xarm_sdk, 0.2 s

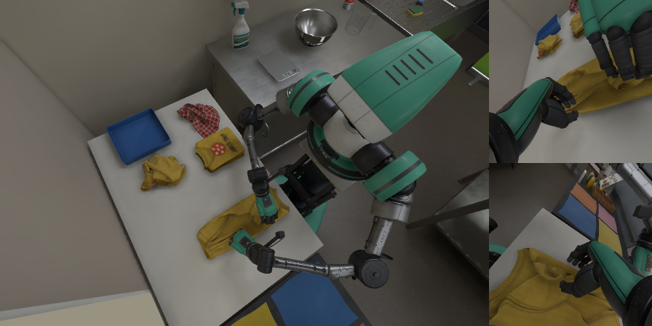R 362 31 912, -1 0 -100, 12 99 0, 44, tips 15 17 124, 21 76 125, 4 76 126, -12 77 121, -28 79 109. L 515 76 893, 0 0 -100, -20 98 0, 12, tips 15 -34 124, 21 -61 125, 4 -61 125, -12 -60 122, -28 -61 109. Base. Camera 629 162 1916, -28 -34 -90, -83 55 5
right.set_servo_cartesian([362.5, 31.3, 911.6, -179.8, -0.4, 173.2])
right.set_gripper_position(388)
right.move_thumb(15.4, 17.4, 124.2)
right.move_index(20.9, 76.1, 125.3)
right.move_middle(3.7, 76.3, 125.6)
right.move_ring(-12.4, 76.9, 121.3)
right.move_little(-27.8, 78.9, 109.1)
left.set_servo_cartesian([515.3, 76.2, 893.3, 179.9, 0.1, -168.4])
left.set_gripper_position(108)
left.move_thumb(15.4, -33.5, 124.2)
left.move_index(21.2, -61.0, 125.0)
left.move_middle(4.3, -60.6, 125.4)
left.move_ring(-12.3, -60.0, 121.7)
left.move_little(-27.5, -61.5, 109.2)
base.move(0.0, 0.0, 0.0)

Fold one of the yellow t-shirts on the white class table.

right.set_servo_cartesian([362.5, 31.2, 911.6, -179.8, -0.4, 173.2])
right.move_thumb(15.3, 16.7, 124.6)
right.move_index(21.5, 76.9, 125.6)
right.move_middle(3.6, 76.4, 125.6)
right.move_ring(-12.3, 77.4, 121.7)
right.move_little(-27.4, 78.2, 109.3)
left.set_servo_cartesian([496.4, 73.4, 885.5, 180.1, -0.5, -173.6])
left.set_gripper_position(13)
left.move_thumb(15.8, -44.5, 120.8)
left.move_index(20.7, -56.0, 123.6)
left.move_middle(4.3, -57.5, 124.5)
left.move_ring(-12.3, -59.2, 121.6)
left.move_little(-27.5, -60.7, 109.1)
